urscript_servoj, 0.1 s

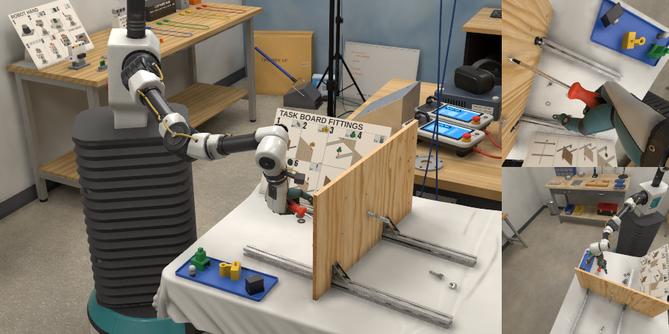R joints 43 60 56 65 -102 121, 464 -632 898, 66 51 -55, -50 -25 -83, 0, tips 53 18 120, 18 26 89, 5 34 68, -10 34 62, -24 37 52. Torso joints 275. Base. Camera 180 -2319 1853, 8 90 -44, 99 -11 -3
servoj([0.7534, 1.0464, 0.9723, 1.1412, -1.7769, 2.1177])
rq_move(255)
set_thumb([0.053, 0.018, 0.120])
set_index([0.018, 0.026, 0.089])
set_middle([0.005, 0.034, 0.068])
set_ring([-0.010, 0.034, 0.062])
set_little([-0.024, 0.037, 0.052])
set_torso([0.275])
set_base([0.000, 0.000, 0.0000])

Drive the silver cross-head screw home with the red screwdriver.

servoj([0.7408, 1.0872, 0.9110, 1.3161, -1.7190, 2.1176])
rq_move(254)
set_thumb([0.052, 0.018, 0.120])
set_middle([0.006, 0.036, 0.065])
set_ring([-0.009, 0.037, 0.055])
set_little([-0.023, 0.038, 0.053])
set_base([0.000, 0.000, 0.0003])
